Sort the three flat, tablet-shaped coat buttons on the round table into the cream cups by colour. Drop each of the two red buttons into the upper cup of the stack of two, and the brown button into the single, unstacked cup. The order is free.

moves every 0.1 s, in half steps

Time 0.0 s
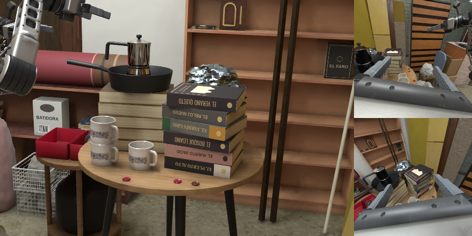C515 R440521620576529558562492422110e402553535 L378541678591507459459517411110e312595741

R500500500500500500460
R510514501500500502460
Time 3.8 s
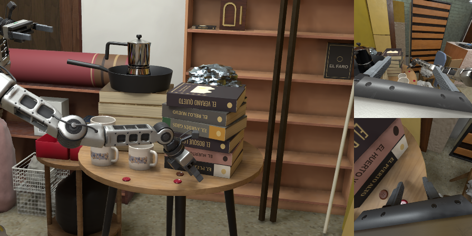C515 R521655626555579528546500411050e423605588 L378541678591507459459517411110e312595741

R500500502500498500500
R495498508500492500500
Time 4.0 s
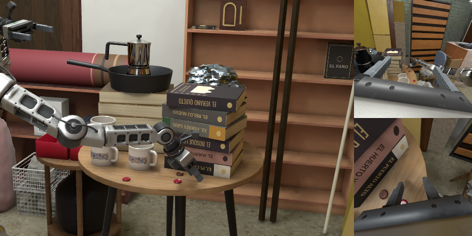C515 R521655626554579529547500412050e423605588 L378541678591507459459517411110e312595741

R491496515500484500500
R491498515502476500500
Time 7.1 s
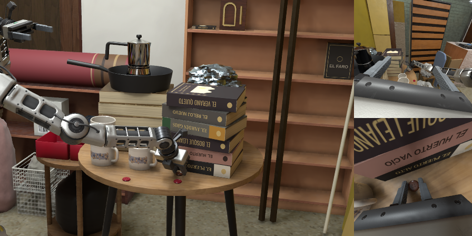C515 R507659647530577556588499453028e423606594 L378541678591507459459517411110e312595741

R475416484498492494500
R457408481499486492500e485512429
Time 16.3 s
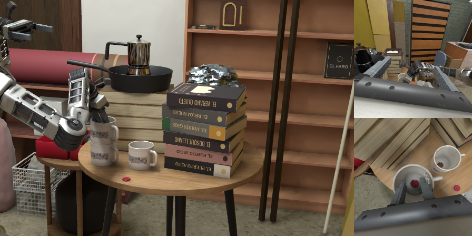C515 R434623671530587538579500438036e422606585 L378541678591507459459517411110e312595741

hold
hold
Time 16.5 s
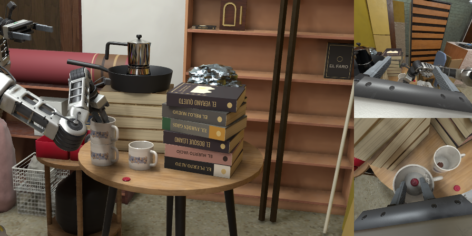C515 R434623671530587538579500438036e422606585 L378541678591507459459517411110e312595741

R500474500
R502448494500502500500
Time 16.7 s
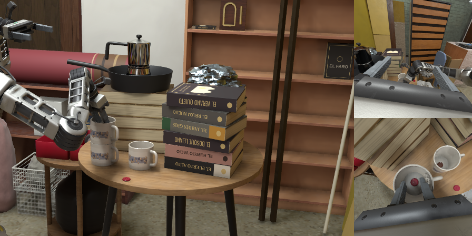C515 R434621671530587538579500438036e423605585 L378541678591507459459517411110e312595741

R512444469502508498500
R524456440504514498514
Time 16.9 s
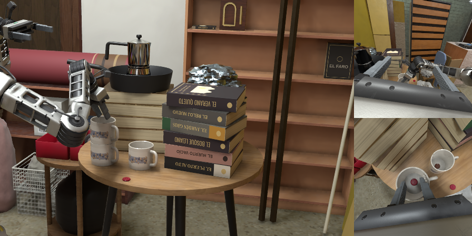C515 R435615668532587538577500436036e424602585 L378541678591507459459517411110e312595741

R534478414506522498500
R539502404506528498500
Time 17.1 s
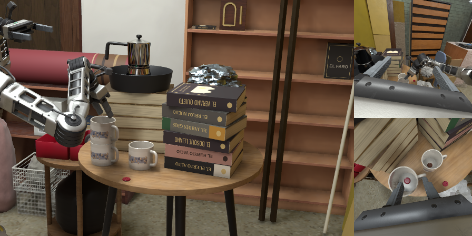C515 R438612662534586538574501432050e424600576 L378541678591507459459517411110e312595741

R540530409504532498500
R542554419502534498500
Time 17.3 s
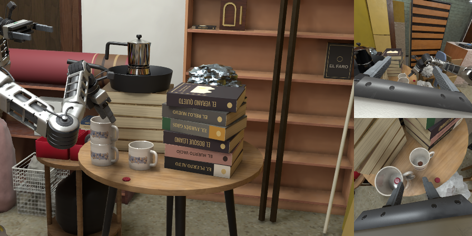C515 R443614649540585535563502422050e421598564 L378541678591507459459517411110e312595741

R541574433502532500500
R542586445500530502500
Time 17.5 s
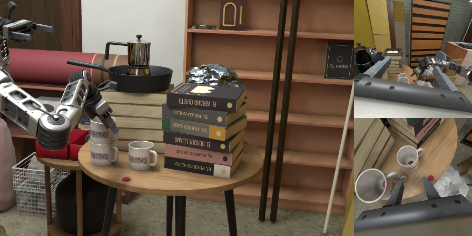C515 R448622641544584530553503415050e417596556 L378541678591507459459517411110e312595741

R541594457498526502500
R541596465496522502500
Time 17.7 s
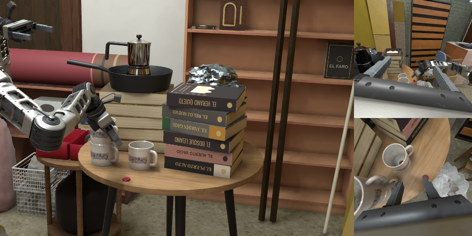C515 R452632637546585525544503410050e414596552 L378541678591507459459517411110e312595741

R542598471496520504500
R542594475496518504500
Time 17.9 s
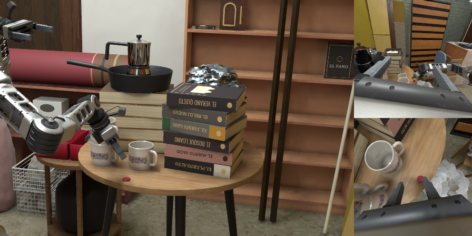C515 R457643633547586520537502407050e413599552 L378541678591507459459517411110e312595741

R531580482496512502500
R521562489498506502500
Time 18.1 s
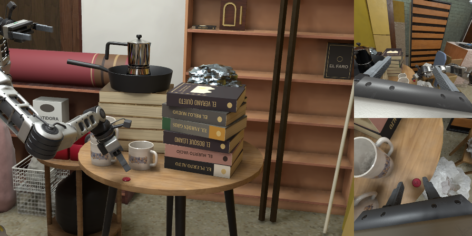C515 R460650631547587517533501406050e412602553 L378541678591507459459517411110e312595741

R510538495
R504520498
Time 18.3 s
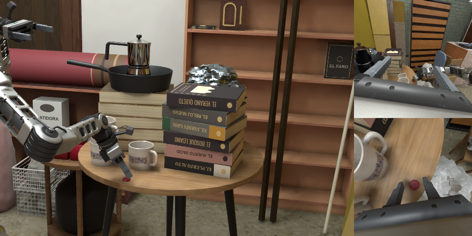C515 R462657630546587516532501405050e411604554 L378541678591507459459517411110e312595741

hold
hold
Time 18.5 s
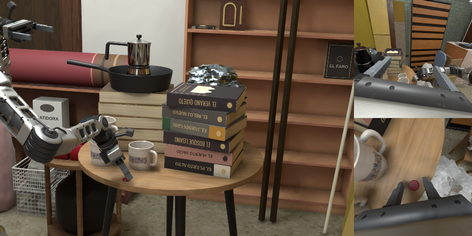C515 R462658630547587516532500405050e411604554 L378541678591507459459517411110e312595741

hold
hold
R498510502
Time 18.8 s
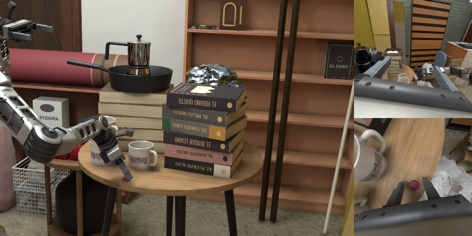C515 R462658630547587516532501405050e411604554 L378541678591507459459517411110e312595741

R498520502
R498520502498500500500
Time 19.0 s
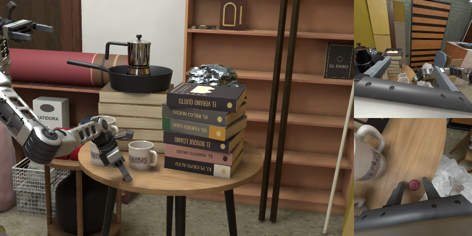C515 R462660631546587516532501405050e410605555 L378541678591507459459517411110e312595741

R500510500498502500460
R500506500500500500460
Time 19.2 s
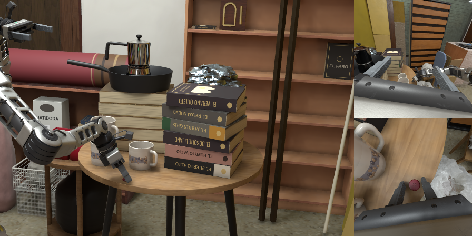C515 R462660631547587515531500405029e410606555 L377541678591507459459517411110e312595741

R500506498500500500460
R500508500500500500490
R500508500500500500490
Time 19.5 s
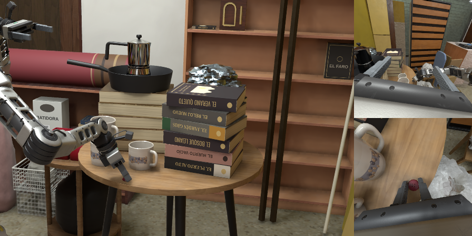C515 R462660631547587516531500405027e410606555 L378541678591507459459517411110e312595741

R500508500500500500490
hold
hold
R500508498500500502500
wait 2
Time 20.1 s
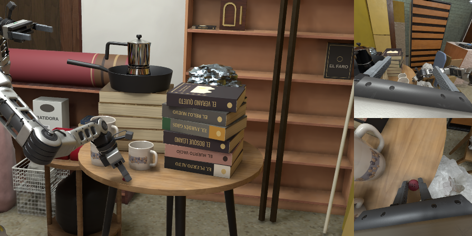C515 R462660631547587516531500405027e410606555 L377541678591507459459517411110e312595741

R496480502
R492450505500498502500
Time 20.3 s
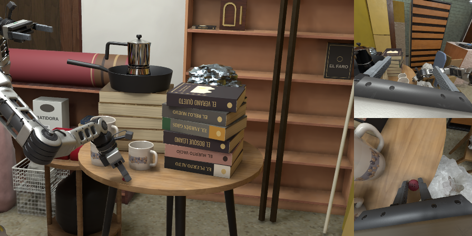C515 R461659631547587516531500405027e410606555 L378541678591507459459517411110e312595741

R485420513500494500500
R475408518500492500500
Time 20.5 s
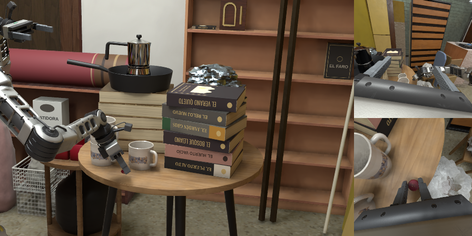C515 R460653631546587516532500405027e412603554 L378541678591507459459517411110e312595741

R470404522502488500500
R468406524502484500500
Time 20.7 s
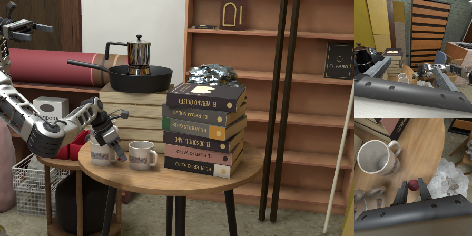C515 R456640634546587519537501407027e414600554 L378541678591507459459517411110e312595741

R468406526502482500500
R466408532502478500500
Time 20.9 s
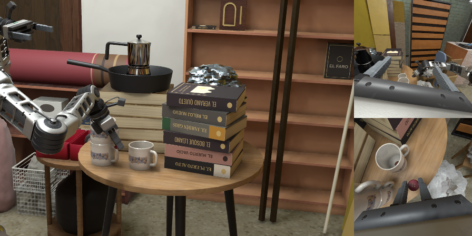C515 R453630637545587523543501410027e416598555 L378541678591507459459517411110e312595741

R463416542500474500500
R460426555500470500500
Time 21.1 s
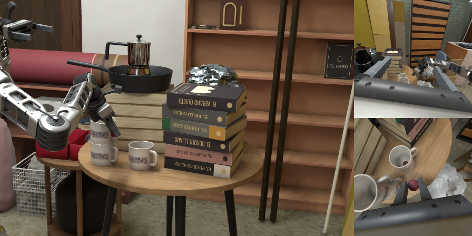C515 R449621641542586527552501414027e418597559 L378541678591507459459517411110e312595741

R457444571500470500500
R456462583498472502500
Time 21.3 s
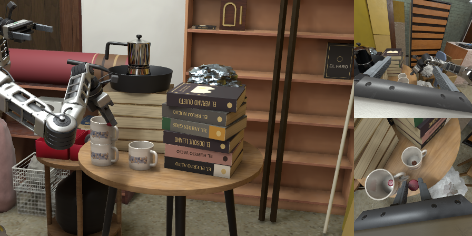C515 R444614649539586532561501421027e421598567 L378541678591507459459517411110e312595741

R458482591498474502500
R460496591498478500500e518508589
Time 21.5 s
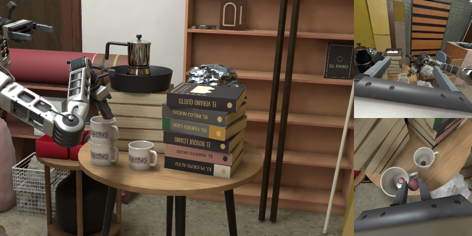C515 R440612659535587534569501427027e424600578 L378541678591507459459517411110e312595741

R467506574500486498500e512498565
R476510553500492500500e507496543
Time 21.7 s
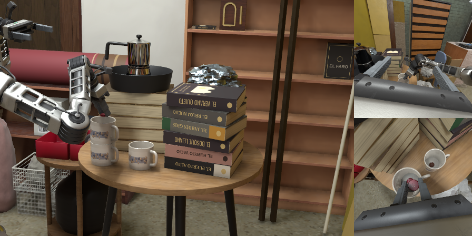C515 R436612667534587536573500431027e426600585 L378541678591507459459517411110e312595741

R488514529500496500500e500502522
R497514510500498500500
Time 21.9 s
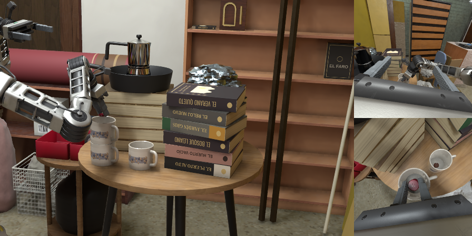C515 R434614671533587536574500433027e426600588 L378541678591507459459517411110e312595741

hold
hold
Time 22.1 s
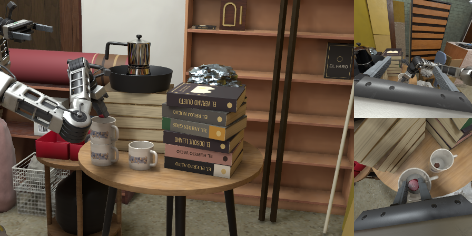C515 R434615671533587536574500433027e426600588 L378541678591507459459517411110e312595741

R500500500
hold
R500504500
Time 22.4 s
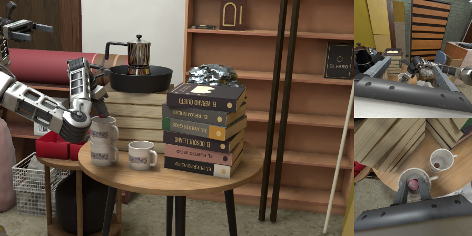C515 R434615671533587536574500433027e426601588 L378541678591507459459517411110e312595741

R498522500
R498538500
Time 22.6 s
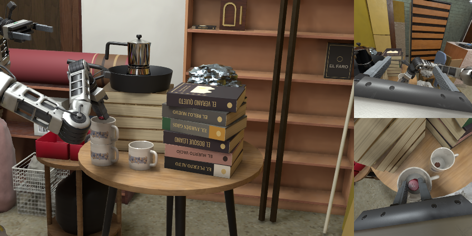C515 R434618671533587536574500433027e425601587 L378541678591507459459517411110e312595741

R500538500
R500528500502500500510
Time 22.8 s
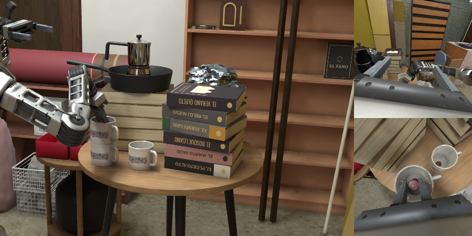C515 R434621671533587536574500433027e424603586 L378541678591507459459517411110e312595741

R500516498500500500507
R500506498500500500500
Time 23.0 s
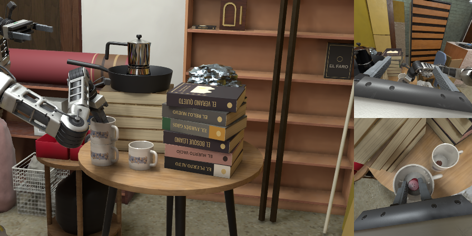C515 R434623671533587536574500433027e424604585 L378541678591507459459517411110e312595741

hold
hold
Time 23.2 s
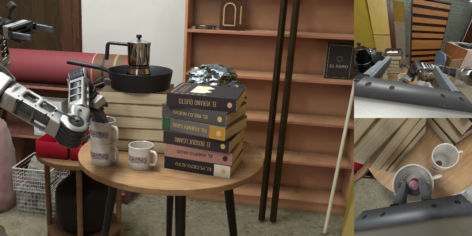C515 R434623671533587536574500433034e424604585 L378541678591507459459517411110e312595741

hold
hold
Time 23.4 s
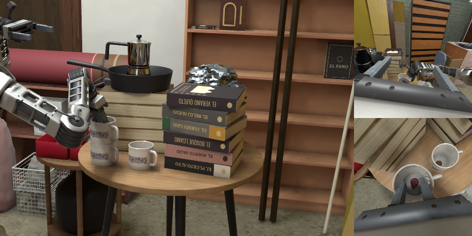C515 R434623671533587536574500433034e424604585 L378541678591507459459517411110e312595741

hold
hold
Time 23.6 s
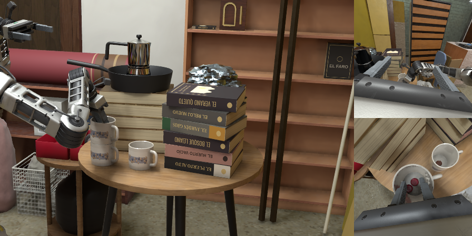C515 R434623671533587536574500433034e424604585 L378541678591507459459517411110e312595741

hold
hold
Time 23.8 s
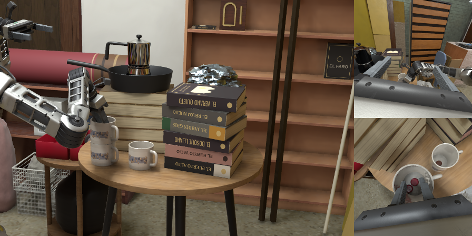C515 R434623671533587536574500433034e424604585 L378541678591507459459517411110e312595741

R500474500
R498446498
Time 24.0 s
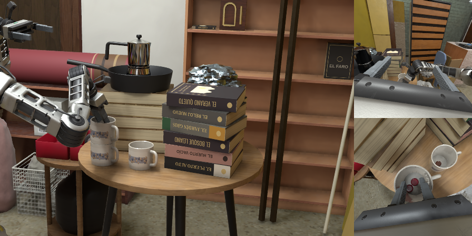C515 R434619671533587536574500433034e424603585 L378541678591507459459517411110e312595741

R491422491e521460515
R483410483e530434504
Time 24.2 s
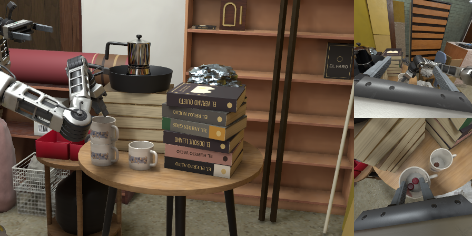C515 R433613670533587537574500433034e426599587 L378541678591507459459517411110e312595741

R474412470e529418486
R465426459500500500540e520418475
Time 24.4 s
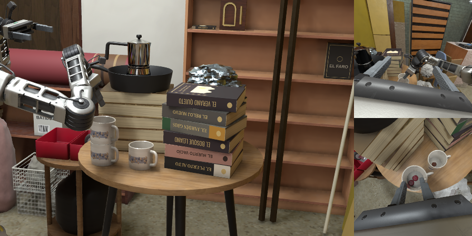C515 R430601666533587537574500433034e429590586 L378541678591507459459517411110e312595741

R463450457500500500540e510436469
R468472464500500500540e504456470
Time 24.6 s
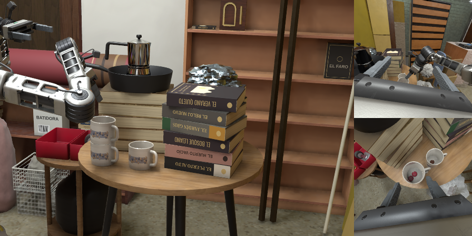C515 R426596661533587537574500433076e431583582 L378541678591507459459517411110e312595741

R481488479500500502540e501476480
R494496494500500502534
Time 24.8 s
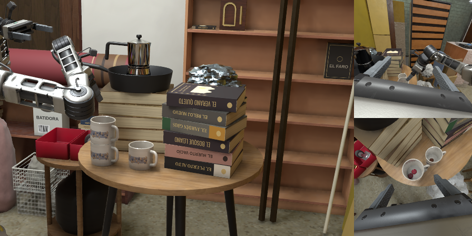C515 R424595660533587537574500433105e431580580 L378541678591507459459517411110e312595741

hold
hold
